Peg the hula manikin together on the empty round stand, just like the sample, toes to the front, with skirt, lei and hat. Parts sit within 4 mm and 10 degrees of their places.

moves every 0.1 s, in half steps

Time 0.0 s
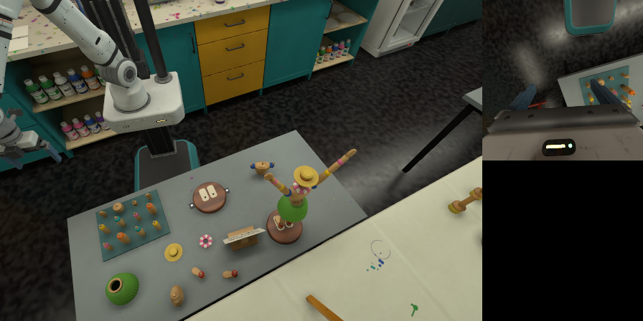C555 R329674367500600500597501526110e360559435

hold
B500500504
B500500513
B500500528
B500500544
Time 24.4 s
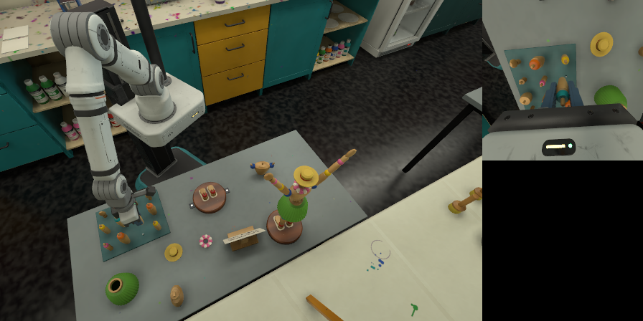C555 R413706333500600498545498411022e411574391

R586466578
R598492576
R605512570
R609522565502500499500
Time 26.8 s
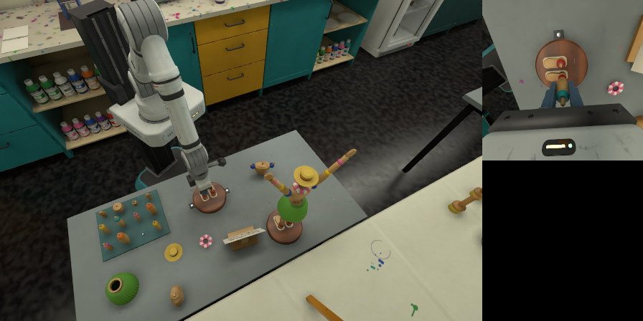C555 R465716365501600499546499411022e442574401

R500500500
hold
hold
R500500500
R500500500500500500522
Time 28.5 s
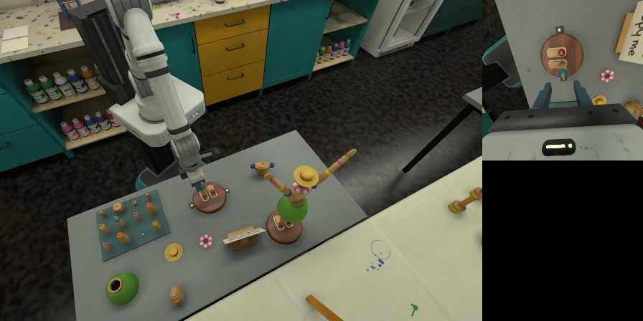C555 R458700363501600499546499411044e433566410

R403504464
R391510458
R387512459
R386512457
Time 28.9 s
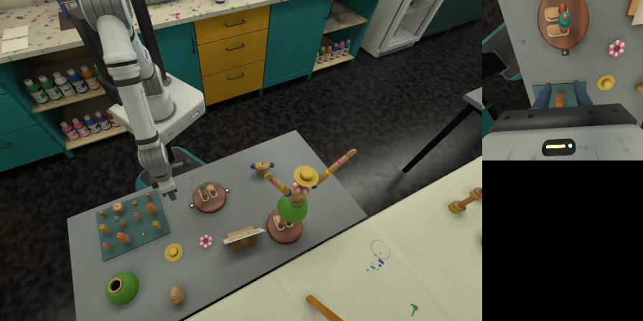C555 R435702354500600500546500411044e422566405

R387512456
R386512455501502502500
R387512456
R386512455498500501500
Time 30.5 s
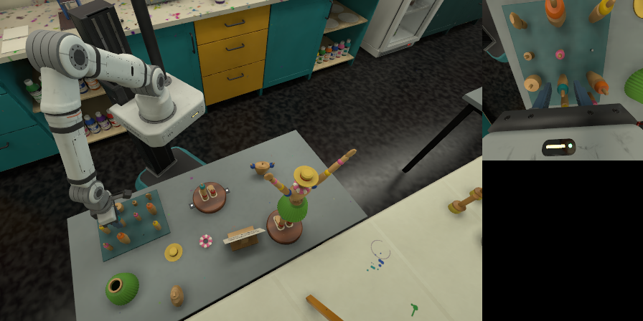C555 R387723336500600500545500411044e395583382

R500542500
R500524500
hold
hold
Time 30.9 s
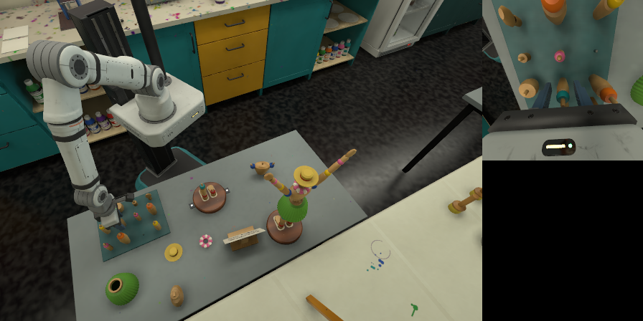C555 R387727336500600500545500411044e395587379

R500498500499500498500
hold
R500500500500500500460
R500500500500500500460
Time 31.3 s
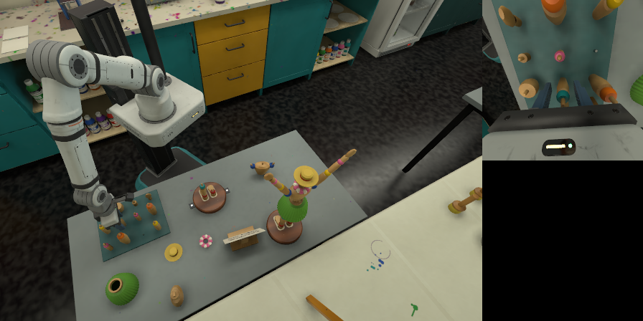C555 R387727335500600499545499411044e395586379

R500500500500500500460
R500498500500500500460
R500500500500500500467
hold
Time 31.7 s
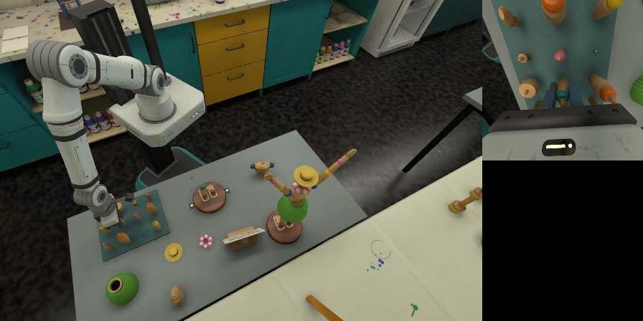C555 R387727335500600499545499411022e395586379

hold
hold
R500486500
R500464500
R506436511
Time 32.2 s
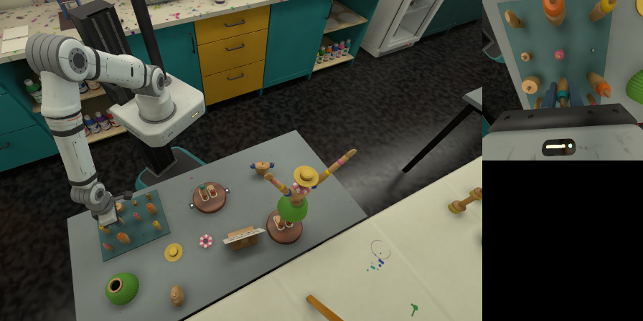C555 R387722336500600499545499411022e395584381

R519414528
R537410547
R555422567
R572444579
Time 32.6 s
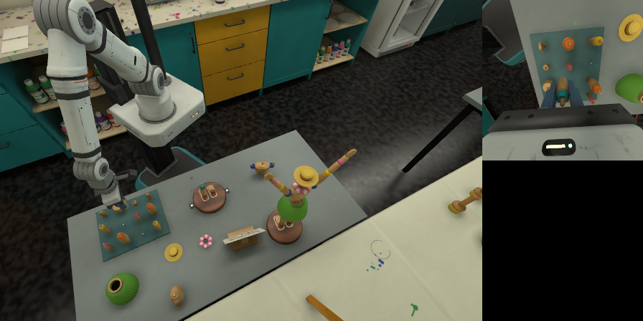C555 R396704347500600499545499411022e401570397

R584464582
R591480581
R594492579
R599502575502498499500
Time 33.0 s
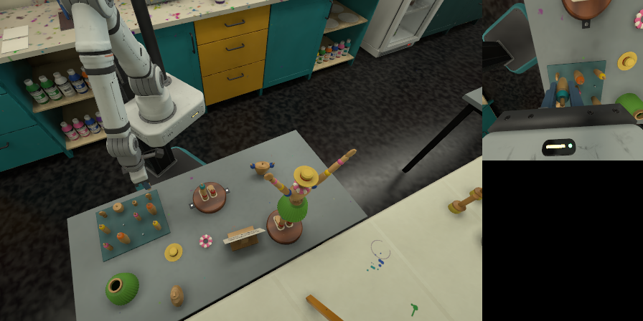C555 R416700364500600499545499411022e411562411

R603510570
R606516562
R610520556502500499500
R611524548
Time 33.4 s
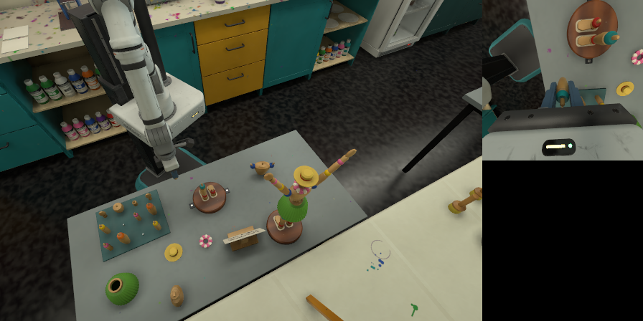C555 R437703376500600499546500411022e422561415

R615528537
R618528517
R616528496
R599520471
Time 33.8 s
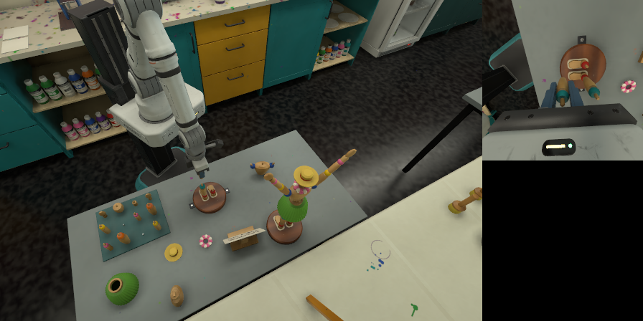C555 R464709380500600500546500411022e438566413

R569508451
R538500455500500500500
R514500476
hold
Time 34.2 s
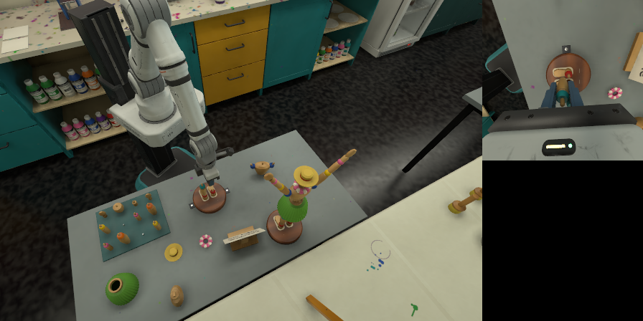C555 R471709372500600500546500411022e443570409

R502500499
hold
R505502493
R509506483499500498500
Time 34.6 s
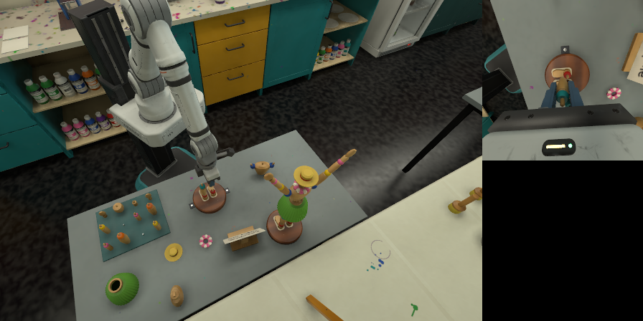C555 R472710371500600500546500411022e443570408

R510510480
R506512488
R502514496
R500514500
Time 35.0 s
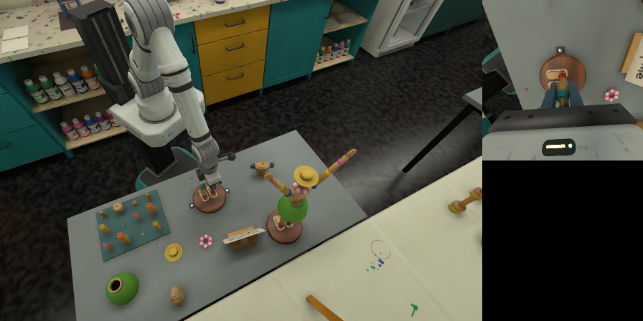C555 R473713369500600499546499411022e445573406

R500514500
R500514500
R500514500
R500512500
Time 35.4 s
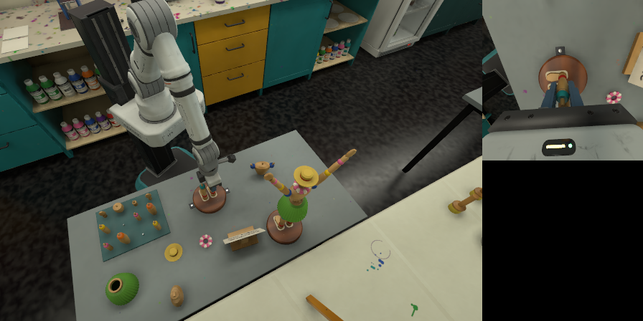C555 R473716369500600499546499411022e446575404

R500508500
hold
hold
R502500499
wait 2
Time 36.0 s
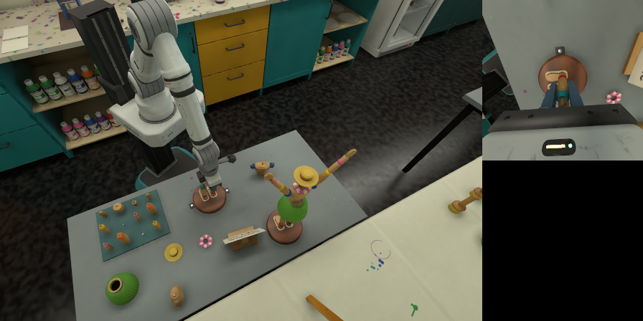C555 R473715369500600500546500411022e447575404

hold
R500500500
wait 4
R500500500500500500528
hold
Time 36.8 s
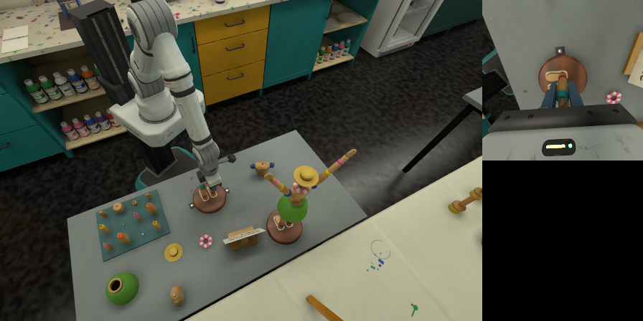C555 R473715369500600499546499411022e447575404

hold
hold
hold
hold
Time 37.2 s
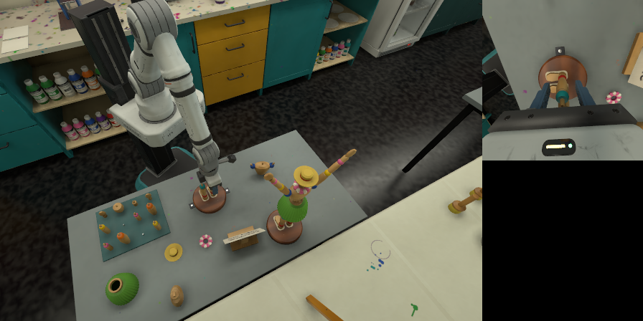C555 R473716369500600499546499411050e447575404

R500486500
R498462501
R498440501
R498428501
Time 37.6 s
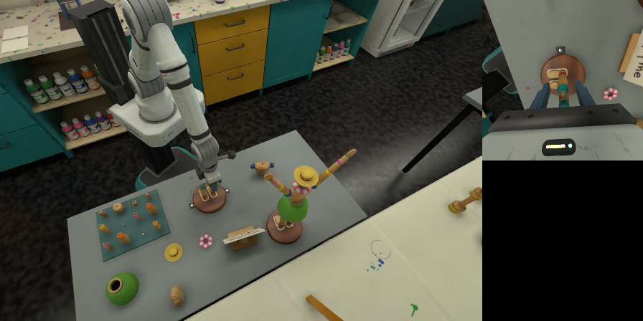C555 R473708369500600499546499411050e443570408

R488434494
R465454484
R436478474
R413494464
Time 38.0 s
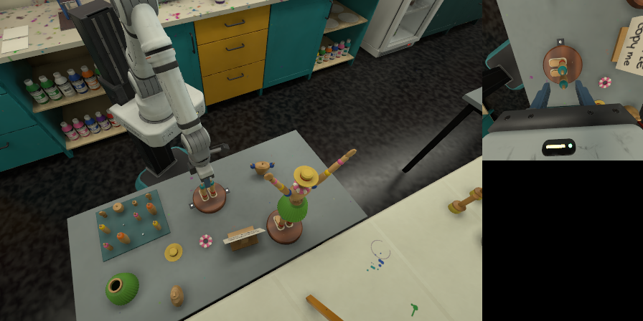C555 R466698366500600499546499411050e434565413

R398506460
R394514461
R393520464
R393524467
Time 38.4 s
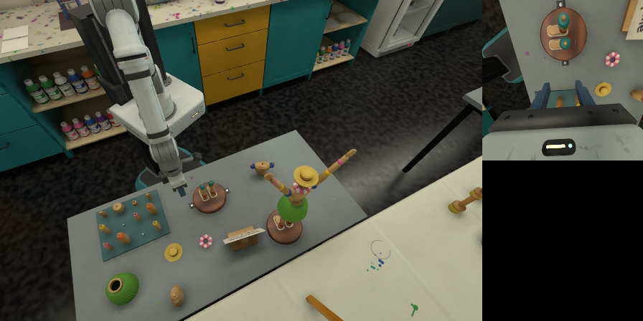C555 R443700358501600500546499411050e425565407

R391526471
R391528471501502502500
R402526472
R420522476
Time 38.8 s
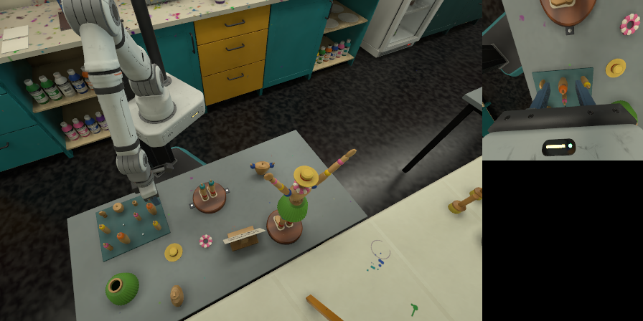C555 R420706351501600501545500411050e414568400

R449514484
R478506492
hold
hold
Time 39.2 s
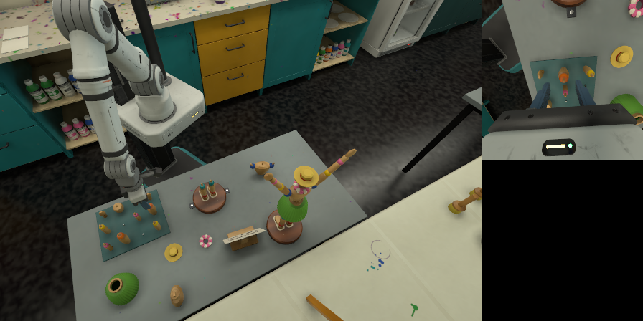C555 R413708349500600500545500411050e411570397

hold
R502528499499500498500
R503558498
R503568498
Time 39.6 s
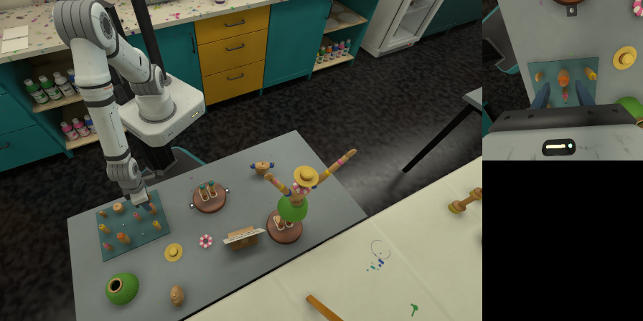C555 R414714349501600500545500411050e411573392

R502560499498500501500
R501552502
R500542500
R500524500
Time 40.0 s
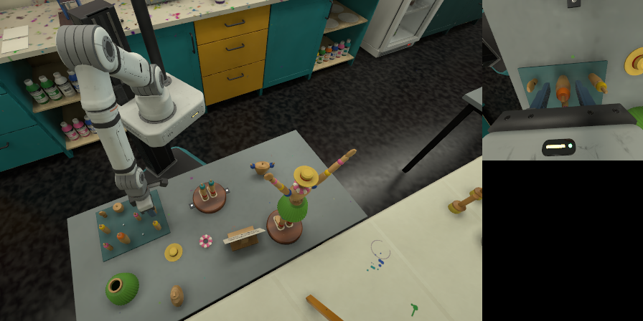C555 R414726349500600499545499411050e412581384

hold
R500500500
hold
R500500500500500500460
R500498500500500500460
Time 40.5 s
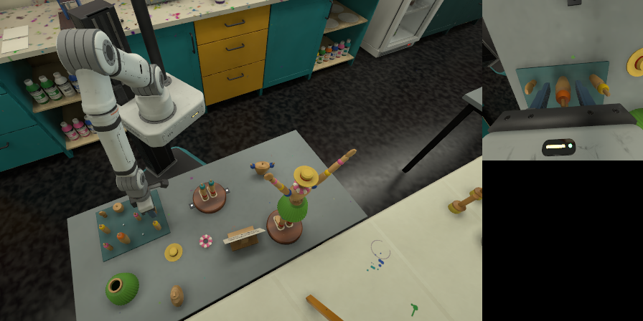C555 R414727349500600499545499411050e412581383

R500498500500500500460
R500500500500500500460
R500500500500500500463
hold
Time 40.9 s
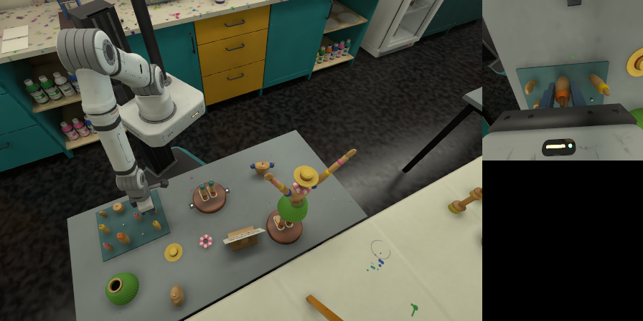C555 R414727349500600499545499411029e412581383

R500498500
R503482500
R511462504
R537450514
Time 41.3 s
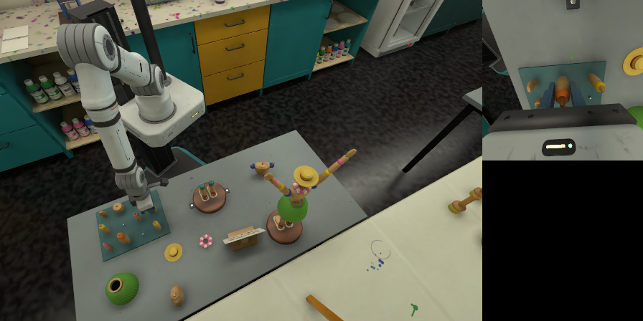C555 R415724349500600499545499411028e413578386

R566446522
R585442528500498500500
R595438530
R597436530
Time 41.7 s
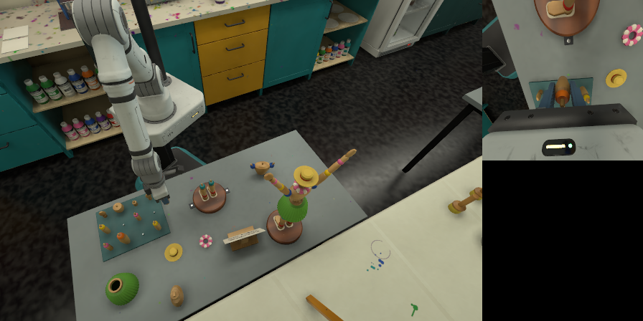C555 R429712354500600499546499411028e422570399

R596434529
R595432527
R592432527502498499500
R581446526
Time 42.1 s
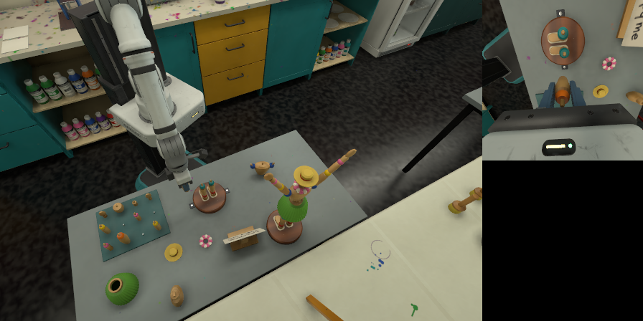C555 R453695361500600499546499411028e428563413

R563462519
R534480511
R511494504
R502500499502500499500
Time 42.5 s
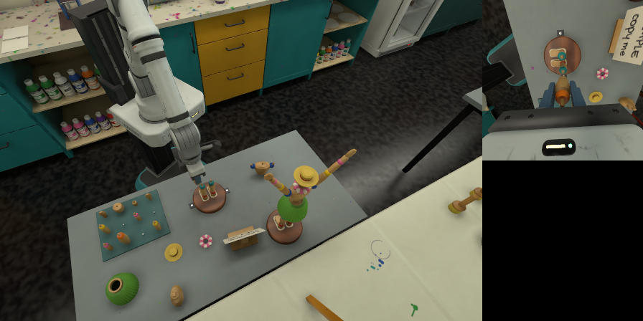C555 R462690364500600499547499412028e430562417

hold
hold
R509504505
R517508509
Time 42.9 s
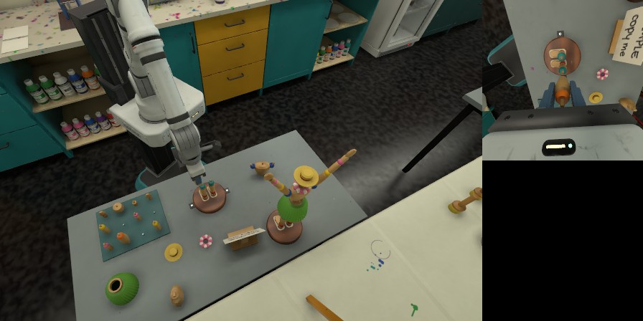C555 R462691364501600500547500411028e430562416

R516512508
R507514502
R501514502
R500514500
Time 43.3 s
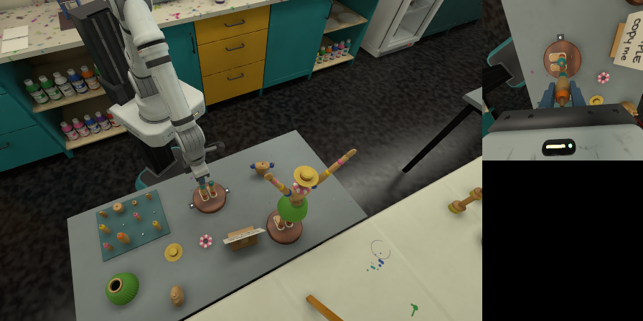C555 R465694365500600500547500412028e432563415

R500514500
R500514500
R500512500
R500508500
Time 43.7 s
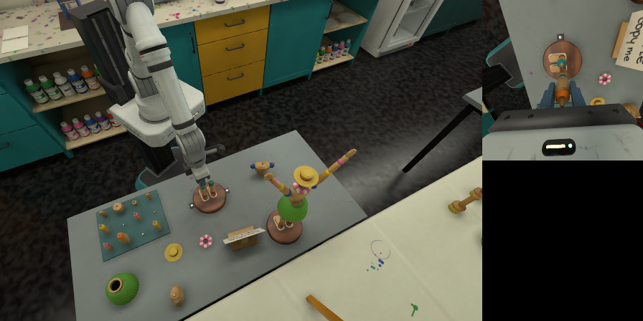C555 R465697365500600500547500412028e434564413

R500504500
hold
hold
R500500500
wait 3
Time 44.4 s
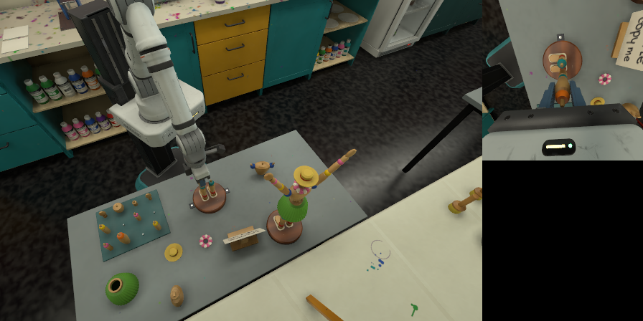C555 R465697365500600500547500412028e434564413

R500500500500500500522
hold
hold
hold
hold
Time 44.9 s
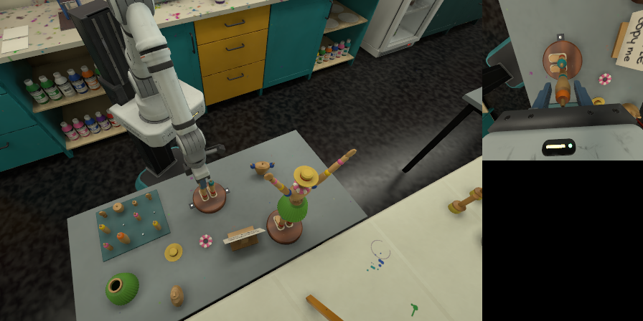C555 R465697365500600500547500412049e434564413

hold
R500488500
R500460500
R497434500
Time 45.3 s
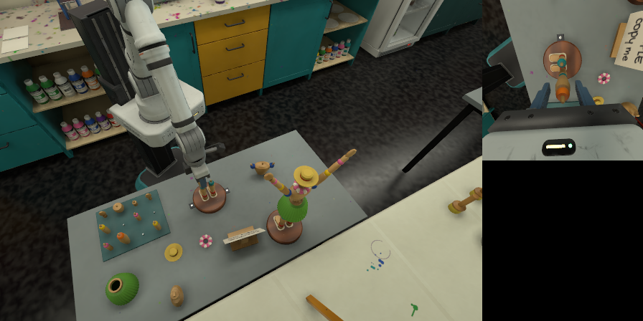C555 R465695365500600500547500412050e432563415

R496426498
R485442491
R461482472
R433516453500502500500
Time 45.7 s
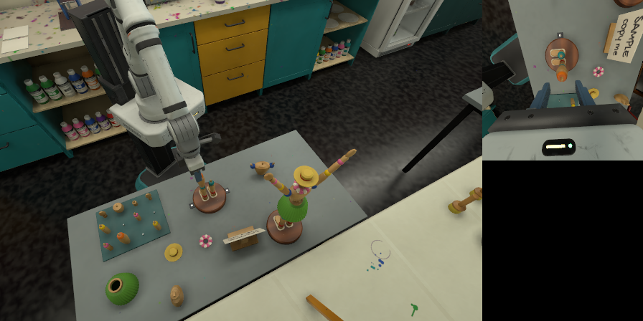C555 R462681364501600500547499412050e426559421

R414536442
R405542437
R401542435
R400542434
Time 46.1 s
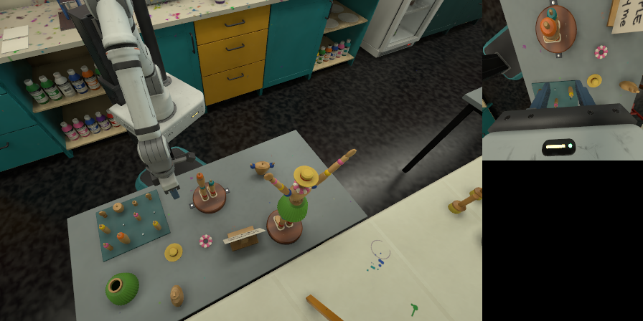C555 R441690349501600500546500411050e421563410

R400540434
R398538435
R398538435
R398538435
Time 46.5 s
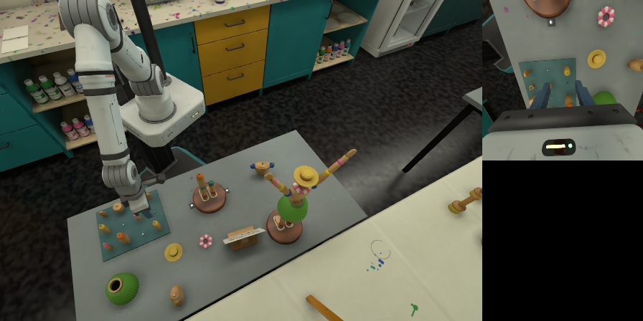C555 R421697337501600500546500411050e413570396

R397538433
R405538437
R421534448
R443524463
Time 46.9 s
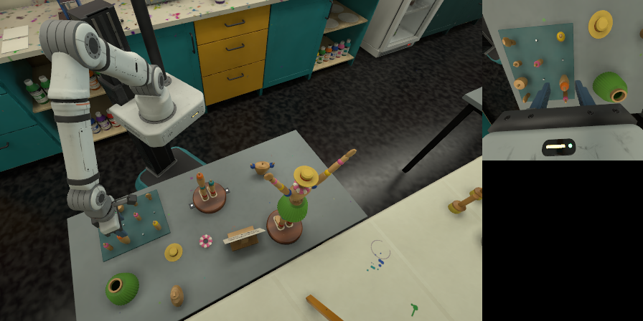C555 R399706322501600500546500411050e403579385

R471512482
hold
hold
R503498500500502500500
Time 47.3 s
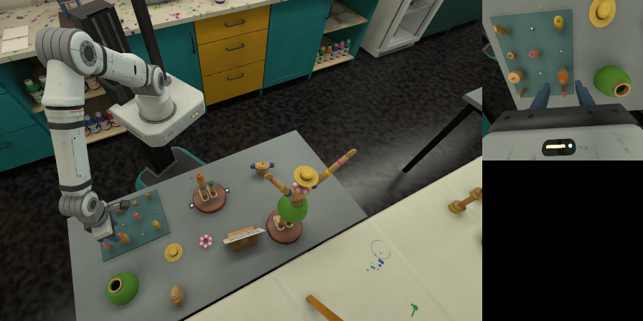C555 R395708320500600500546500411050e401581383

hold
R500510500
R499538498
R499560498498500501500
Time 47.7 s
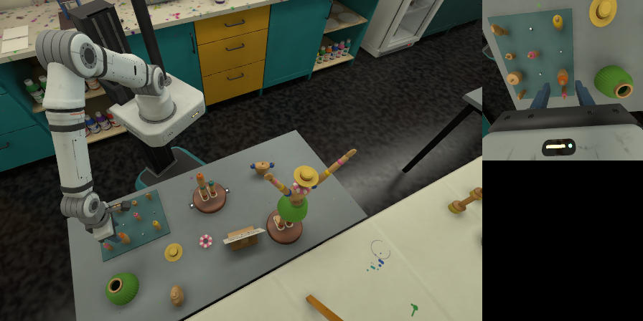C555 R395711320500600500545500411050e401583381

R499564498
R500558500
R500550500499500498500
R500538500
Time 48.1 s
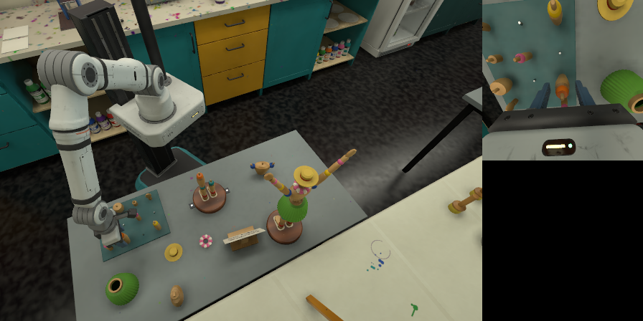C555 R395724319500600499545499411050e400591375

R501518502
R500504500
hold
hold
R500500500500500500460
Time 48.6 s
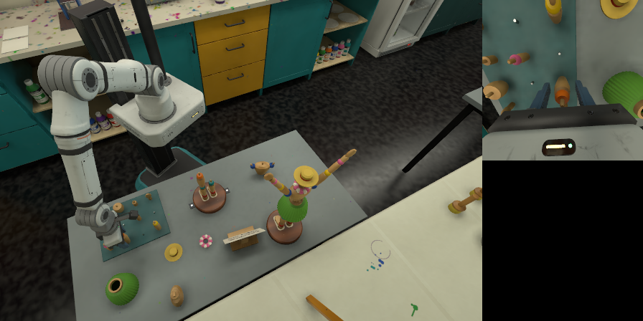C555 R395727319501600499545499411050e400592374

R501500502500500500460
R500500500500500500460
R500500500500500500460
hold
